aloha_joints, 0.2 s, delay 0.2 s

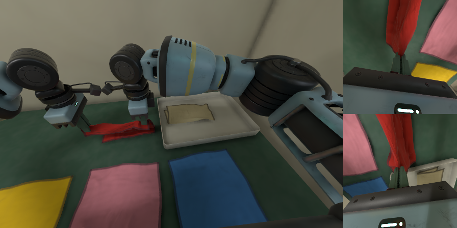R joints 129 2 -88 80 94 -92 -16, 506 67 130, 5 2 -100, 100 8 5, 2. L joints 123 53 -81 111 93 -98 -27, 491 260 130, 4 0 -100, -99 -10 -4, 2. Torso joints 343. Base. Head -5 45. Camera 216 -7 446, 70 -6 -71, -9 -100 0
[2.147, 0.929, -1.410, 1.936, 1.617, -1.719, -0.465, 0.02, 2.245, 0.029, -1.540, 1.394, 1.646, -1.598, -0.278, 0.02, 0.343, 0.000, 0.000, 0.000, -0.089, 0.785]

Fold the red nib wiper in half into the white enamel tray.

[2.213, 0.925, -1.355, 1.948, 1.672, -1.794, -0.440, 0.00, 2.308, 0.032, -1.486, 1.413, 1.674, -1.659, -0.254, 0.00, 0.343, 0.000, 0.000, 0.000, -0.088, 0.785]
